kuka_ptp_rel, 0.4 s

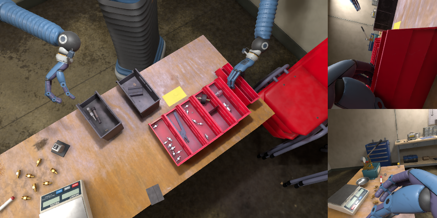R joints 100 28 -92 103 -150 84 -30, 873 18 327, 69 45 -58, 59 -80 8, 41, tips 15 13 144, 23 70 143, 6 70 142, -11 71 138. L joints 41 111 -75 103 -156 -29 -157, 489 790 63, 59 14 -80, -58 77 -29, 86, tips 14 11 144, 23 -89 142, 6 -90 142, -10 -90 137. Torso joints 305. Camera 1108 507 1138, -33 -8 -94, -23 97 0

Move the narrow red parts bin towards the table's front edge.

R: PTP_REL {A1 0.06, A2 -0.02, A3 0.03, A4 -0.05, A5 0.05, A6 0.00, A7 -0.05}
R: GRIP(41.4)
L: PTP_REL {A1 -0.67, A2 -0.22, A3 0.28, A4 -0.25, A5 0.76, A6 -0.13, A7 -0.77}
L: GRIP(74.7)
L: SET_thumb({thumb_x 0.0, thumb_y 0.5, thumb_z 0.4})
L: SET_index({index_x 0.5, index_y 3.8, index_z 0.0})
L: SET_middle({middle_x 0.0, middle_y 6.4, middle_z 0.0})
L: SET_ring({ring_x 0.1, ring_y 6.5, ring_z 0.0})
